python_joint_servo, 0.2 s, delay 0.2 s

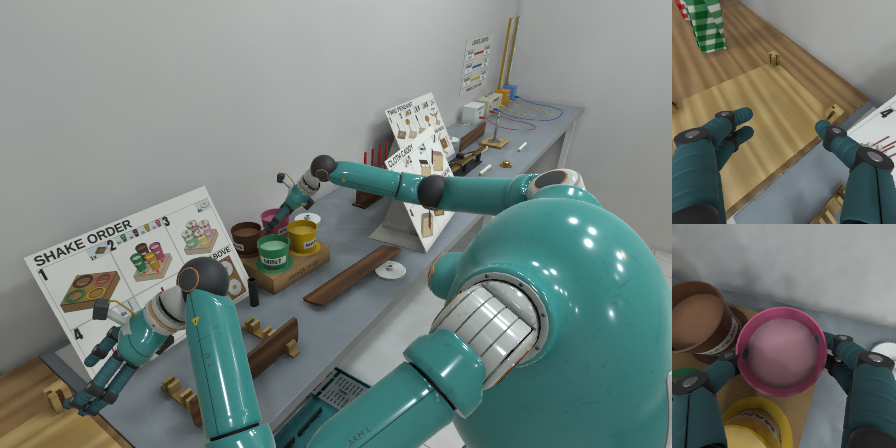R joints 77 32 -37 59 -132 64 -76, 751 -139 100, 61 19 -77, 30 -95 1, 71, tips 0 -47 145, 12 42 147, -12 40 147. L joints 33 57 9 115 16 -108 144, 496 541 203, 50 61 -61, 77 -63 1, 69, tips 0 44 146, 12 -42 147, -12 -42 147. Torso joints 467. Base. Camera -80 709 722, 52 -71 -48, -81 -59 0
right.servo_j([1.348, 0.556, -0.650, 1.023, -2.303, 1.115, -1.318])
right.gripper.move(0.071)
right.move_thumb(0.000, -0.047, 0.145)
right.move_index(0.012, 0.042, 0.147)
right.move_middle(-0.012, 0.040, 0.147)
left.servo_j([0.584, 1.002, 0.161, 2.014, 0.279, -1.877, 2.520])
left.gripper.move(0.069)
left.move_thumb(0.000, 0.044, 0.146)
left.move_index(0.012, -0.042, 0.147)
left.move_middle(-0.012, -0.042, 0.147)
torso.move(0.467)
base.move(0.000, 0.000, 0.000)

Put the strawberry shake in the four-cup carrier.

right.servo_j([1.348, 0.556, -0.650, 1.023, -2.304, 1.114, -1.317])
right.gripper.move(0.080)
right.move_thumb(0.000, -0.052, 0.145)
right.move_index(0.012, 0.047, 0.147)
right.move_middle(-0.012, 0.045, 0.147)
left.move_index(0.012, -0.043, 0.147)
left.move_middle(-0.012, -0.043, 0.147)
